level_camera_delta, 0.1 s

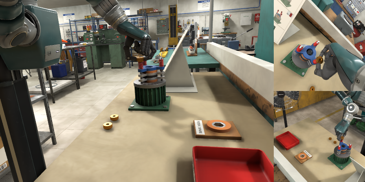R 5 96 680, -1 100 0, 99 1 -11, 12, tips 17 29 107, 18 66 108, 6 45 63, -10 43 56, -22 42 51. Base. Camera 264, -2 28 96, 100 7 0

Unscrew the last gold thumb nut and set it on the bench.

R502501499501451499498t499502499i500499500m500500500r500499500l500500500 B500500500
